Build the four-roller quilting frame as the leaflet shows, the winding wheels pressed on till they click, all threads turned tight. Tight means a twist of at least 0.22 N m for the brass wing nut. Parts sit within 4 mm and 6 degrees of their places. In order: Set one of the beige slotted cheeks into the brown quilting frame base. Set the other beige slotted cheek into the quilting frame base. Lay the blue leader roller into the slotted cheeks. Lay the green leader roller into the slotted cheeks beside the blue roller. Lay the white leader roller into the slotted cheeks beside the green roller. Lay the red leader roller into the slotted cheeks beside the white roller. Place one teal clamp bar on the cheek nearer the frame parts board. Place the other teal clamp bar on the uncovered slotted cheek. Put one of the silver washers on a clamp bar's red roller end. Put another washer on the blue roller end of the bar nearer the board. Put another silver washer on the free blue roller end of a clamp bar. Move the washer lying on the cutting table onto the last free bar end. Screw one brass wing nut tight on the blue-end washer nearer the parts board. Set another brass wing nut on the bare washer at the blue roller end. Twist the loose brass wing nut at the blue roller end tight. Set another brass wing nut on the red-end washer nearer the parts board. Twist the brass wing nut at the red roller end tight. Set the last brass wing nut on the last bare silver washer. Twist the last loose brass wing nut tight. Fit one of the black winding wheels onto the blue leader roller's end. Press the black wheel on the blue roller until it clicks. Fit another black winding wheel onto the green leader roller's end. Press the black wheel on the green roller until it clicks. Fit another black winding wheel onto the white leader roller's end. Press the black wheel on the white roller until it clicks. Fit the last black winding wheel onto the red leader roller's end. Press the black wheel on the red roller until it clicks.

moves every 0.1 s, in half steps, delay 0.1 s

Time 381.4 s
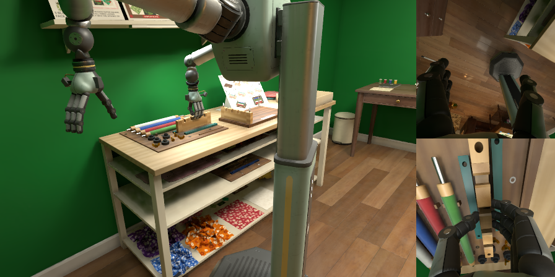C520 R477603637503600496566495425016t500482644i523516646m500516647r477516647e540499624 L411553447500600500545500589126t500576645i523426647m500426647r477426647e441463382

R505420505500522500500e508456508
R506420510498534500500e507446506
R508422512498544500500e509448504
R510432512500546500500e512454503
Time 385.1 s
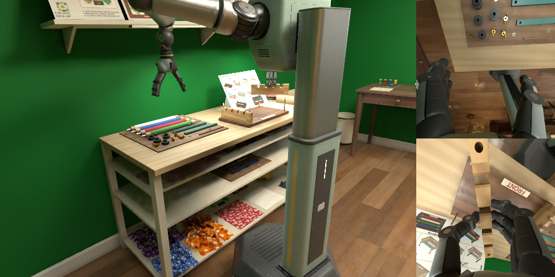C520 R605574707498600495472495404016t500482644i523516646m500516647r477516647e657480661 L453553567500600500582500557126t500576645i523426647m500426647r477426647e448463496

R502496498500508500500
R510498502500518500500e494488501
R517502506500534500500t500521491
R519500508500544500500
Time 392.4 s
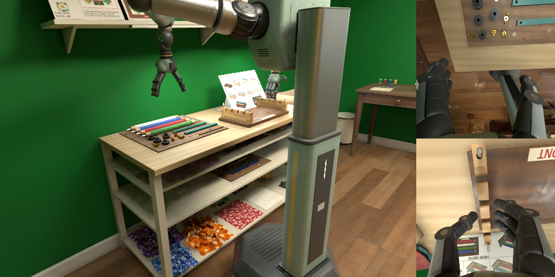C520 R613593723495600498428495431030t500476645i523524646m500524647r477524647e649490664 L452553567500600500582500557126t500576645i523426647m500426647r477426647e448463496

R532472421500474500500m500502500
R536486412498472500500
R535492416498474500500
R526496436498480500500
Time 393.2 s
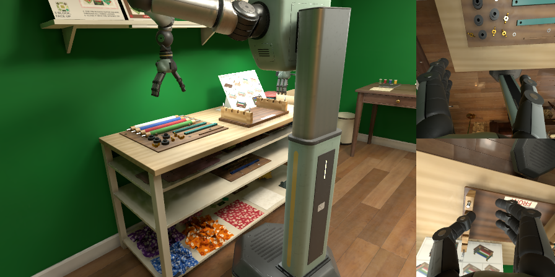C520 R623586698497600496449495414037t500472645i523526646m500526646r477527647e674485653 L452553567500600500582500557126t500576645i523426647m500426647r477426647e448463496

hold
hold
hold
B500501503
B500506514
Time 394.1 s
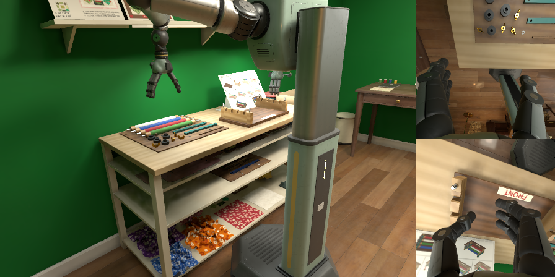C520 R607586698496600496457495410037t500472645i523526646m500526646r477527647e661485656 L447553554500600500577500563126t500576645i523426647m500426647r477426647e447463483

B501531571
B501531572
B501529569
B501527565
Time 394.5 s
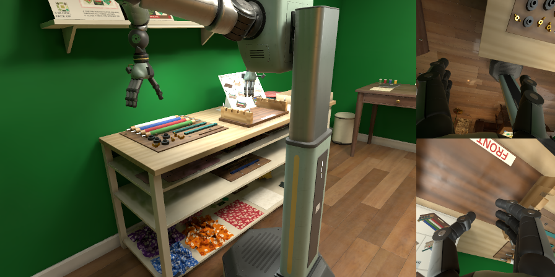C520 R561586690498600496476495403037t500472645i523526646m500526646r477527647e623485661 L434554516500600500563500578126t500576645i523426647m500426647r477426647e449463447

B501524557
B501519544
B501512530
B500506516
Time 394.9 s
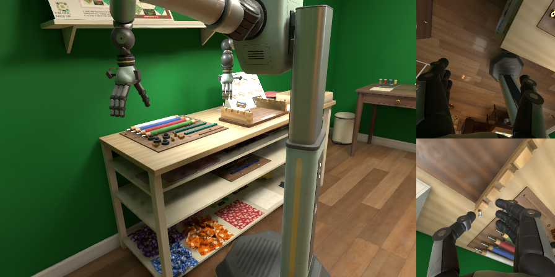C520 R525585677499600496493495400037t500472645i523526646m500526646r477527647e592485659 L430554484500600500549499587126t500576645i523426647m500426647r477426647e457463419

B501503509
B504506516
B508511531
B510517546
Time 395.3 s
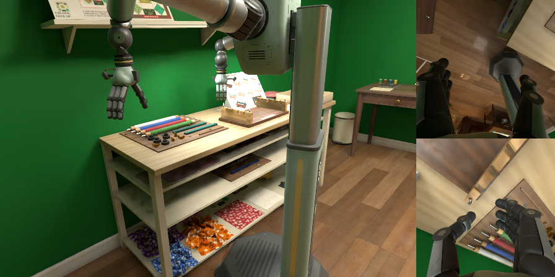C520 R517586674498600495497495400037t500472645i523526646m500526646r477527647e583485658 L431553476500600500544500590126t500576645i523426647m500426647r477426647e460463412

B513522557
B515526566
B515527570
B515527573
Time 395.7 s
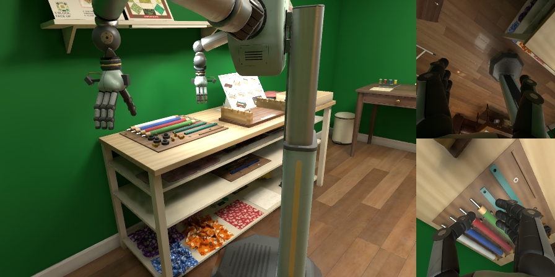C520 R481586657500600495514495401037t500472645i523526646m500526646r477527647e550485653 L428554448500600500529500596126t500576645i523426647m500426647r477426647e469463390

B514525569
B513523563
B511519552
B509516542
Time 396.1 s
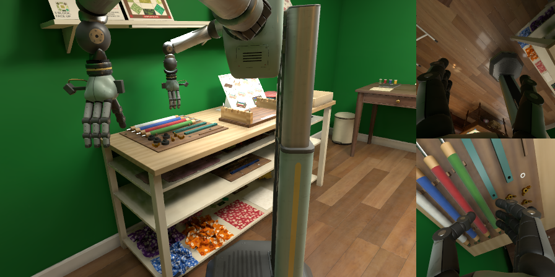C520 R443586629501600495534495406037t500472645i523526646m500526646r477527647e511485639 L435553414500600500509500600126t500576645i523426647m500426647r477426647e486463365

B507510529
R503500503 B503504512
hold
hold
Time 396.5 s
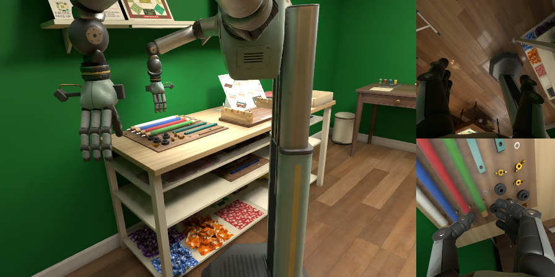C520 R428585613501600496542496410037t500472645i523526646m500526646r477527647e495485631 L439554398500600501500499600126t500576645i523426647m500426647r477426647e495463355

hold
hold
hold
hold
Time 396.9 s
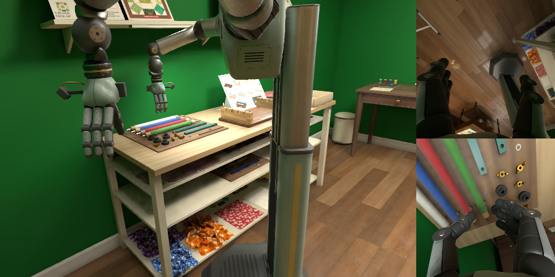C520 R429586615501600495542495409037t500472645i523526646m500526646r477527647e495485631 L439553400500600500500500600126t500576645i523426647m500426647r477426647e494463356

hold
hold
hold
R508502518500498500500
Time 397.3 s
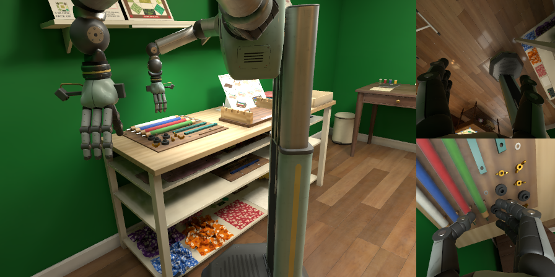C520 R429586614501600495542495409037t500472645i523526646m500526646r477527647e495485631 L439553399500600500500500600126t500576645i523426647m500426647r477426647e494463355

R516506538500496500500
R526514567500492500500
R535518592500488500500
R543522610500486500500
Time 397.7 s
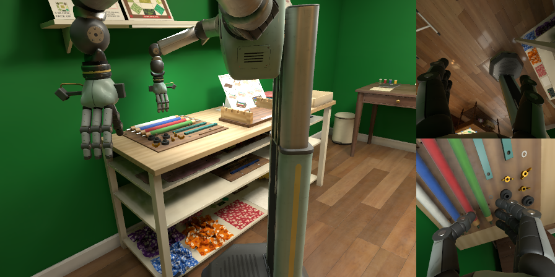C520 R431588623501600495545495411037t500472645i523526646m500526646r477527647e498486632 L439553399500600500500500600126t500576645i523426647m500426647r477426647e494463356

R544522616502486500500
R542522616502486500500
R544522616502486500500
R542520616502486500500
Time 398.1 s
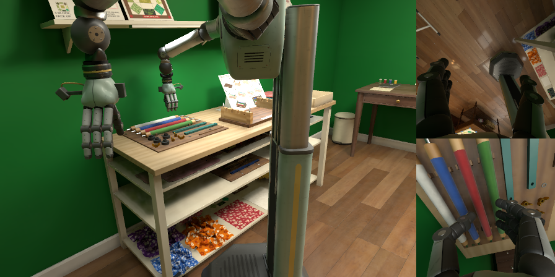C520 R440593647502600495554495416037t500472645i523526646m500526646r477527647e503488634 L439553400500600500500500600126t500576645i523426647m500426647r477426647e494463356

R543518614502486500500e469510491
R542518609502486500500e456520484
R539516603502488500500e444540475
R532512579502490498500
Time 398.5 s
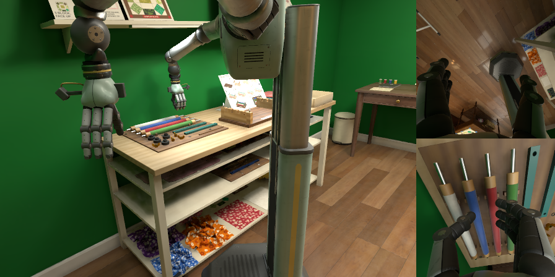C520 R449597672503600495563494422037t500472645i523526646m500526646r477527647e498491632 L439553400500600500500500600126t500576645i523426647m500426647r477426647e494463356

R519506551502494500500
R511504525502498500500
R507506506
R502504498502500500500
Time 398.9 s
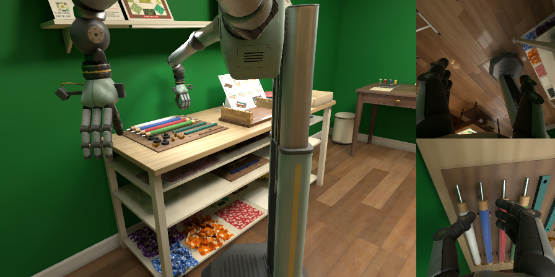C520 R453600685504600495566494426037t500472645i523526646m500526646r477527647e489499627 L439553400500600500500500600126t500576645i523426647m500426647r477426647e494463356

hold
hold
hold
hold
R503496497
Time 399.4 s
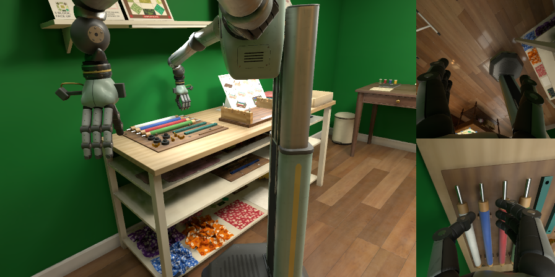C520 R453601685503600496567495426037t500472645i523526646m500526646r477527647e489500626 L439553400500600500500500600126t500576645i523426647m500426647r477426647e494463356

R503494495
hold
hold
hold
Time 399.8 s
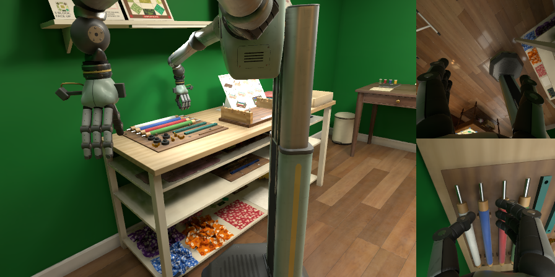C520 R453601685503600496567495426037t500472645i523526646m500526646r477527647e489499627 L439553400500600500500500600126t500576645i523426647m500426647r477426647e494463356

R490500488
R478504477
R461508463
R449510452
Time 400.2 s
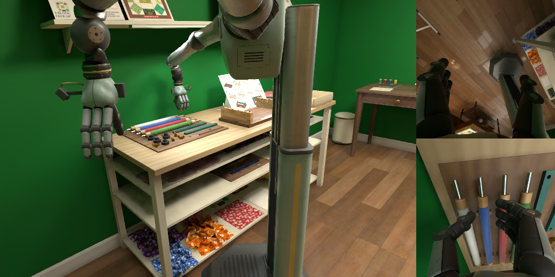C520 R450602682503600496566495425037t500472645i523526646m500526646r477527647e489499626 L439553400500600500500500600126t500576645i523426647m500426647r477426647e494463356

R439512444500498500500
R436514439
R434516436
R437514441
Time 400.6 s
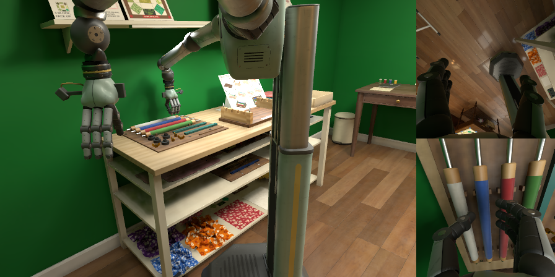C520 R436605669504600496567495426037t500472645i523526646m500526646r477527647e482500622 L439553400500600500500500600126t500576645i523426647m500426647r477426647e494463356

R439516442
R445518445
R458526458
R472532471
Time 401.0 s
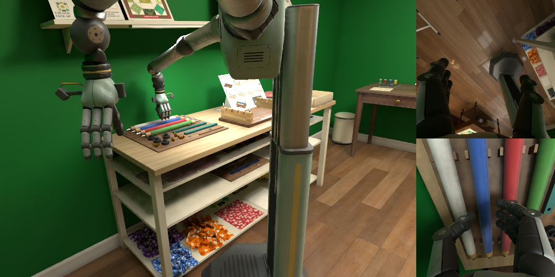C520 R422609658503600496567495426037t500472645i523526646m500526646r477527647e473504614 L439553400500600500500500600126t500576645i523426647m500426647r477426647e494463356

R487536485
R499532494
R504522499
R504510499
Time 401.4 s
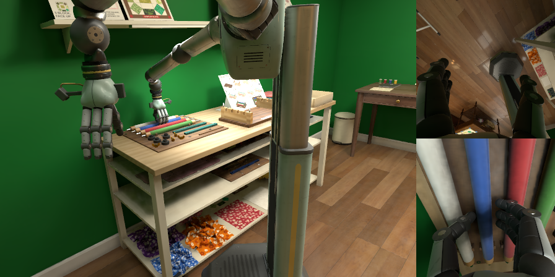C520 R419617655504600496567495426037t500472645i523526646m500526646r477527647e468514606 L439553400500600500500500600126t500576645i523426647m500426647r477426647e494463355

R505504497500498500500
hold
hold
hold
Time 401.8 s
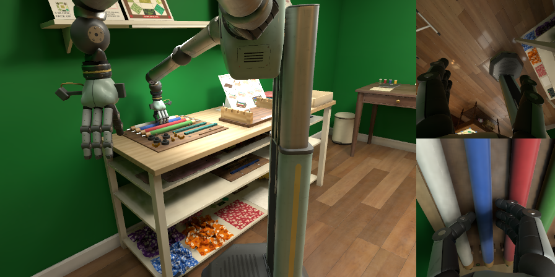C520 R419618655504600496568495427037t500472645i523526646m500526646r477527647e468516605 L439553400500600500500500600126t500576645i523426647m500426647r477426647e494463355

hold
hold
R504496499
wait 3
Rt500503500i500497500m500497500r500497500
Rt500505500i500495500m500495500r500495500
hold
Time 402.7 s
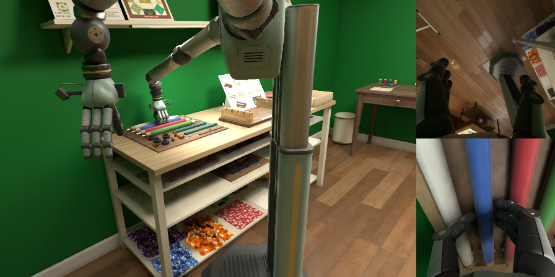C520 R420618655504600496568495427035t500473645i523525646m500525646r477526647e468516605 L439553400500600500500500600126t500576645i523426647m500426647r477426647e494463355

Rt500499500i500495500m500495500r500495500
R505496497t500499500i500496500m500495500r500495500
Rt500507498i500498499m500498499r500498499
Rt500519494i500494498m500494498r500493498
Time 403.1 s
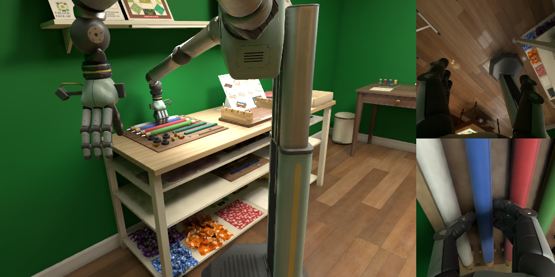C520 R420618655504600496568495427030t500473645i523520647m500520647r477520647e468515605 L439553400500600500500500600126t500576645i523426647m500426647r477426647e494463355

Rt500529488i500489496m500489496r500489496
R505490497t500529488i500488496m500487496r500487496
R505480495i500487495r500486495
R506460493t500526489i500487496r500487496
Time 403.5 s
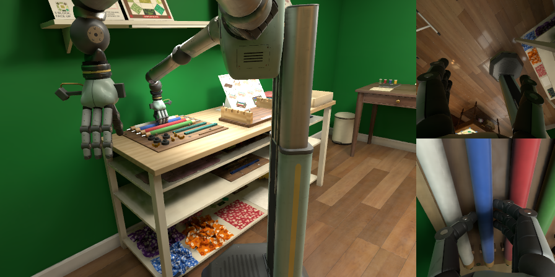C520 R420618656504600496568495427026t500477645i523520646m500520646r477520646e468515605 L439553400500600500500500600126t500576645i523426647m500426647r477426647e494463355

R507442487502500502500t500525490
R509438475503496503500t500524490i500488496m500488496r500488496
R510438463503492505500t500523491
R509442459503490505500t500522491
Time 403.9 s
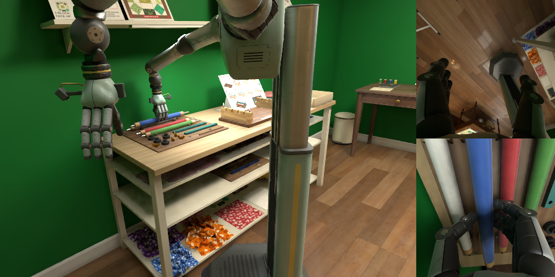C520 R421607652502600498569497428026t500477645i523520646m500520646r477520646e475503616 L439553400500600500500500600126t500576645i523426647m500426647r477426647e494463355

R511448451503488505500i500489496
R515448434505486507500m500489496
R517448424507484508500r500489496
R521442414508480510500
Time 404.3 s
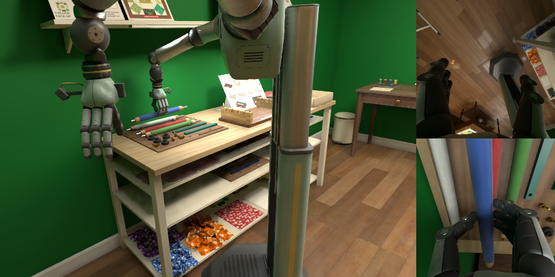C520 R423597641497600502576503435026t500477645i523521646m500520646r477520646e490493628 L439553400500600500500500600126t500576645i523426647m500426647r477426647e494463356

R525438405508478510500
R522448417506482510500
R515464442505486507500
R507480467
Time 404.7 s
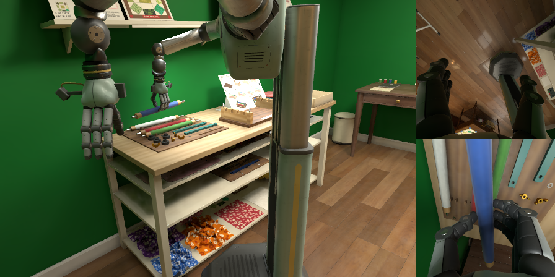C520 R428586624489599507584513447026t500477644i523521646m500520646r477520646e502489633 L439553400500600500500500600126t500576645i523426647m500426647r477426647e494463356

hold
hold
hold
hold
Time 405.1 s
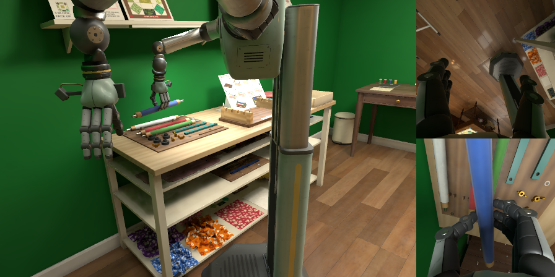C520 R428584621489599507585513448026t500477644i523521646m500520646r477520646e504488634 L439553400500600500500500600126t500576645i523426647m500426647r477426647e494463356

hold
B500500499
B498499491
B494497477
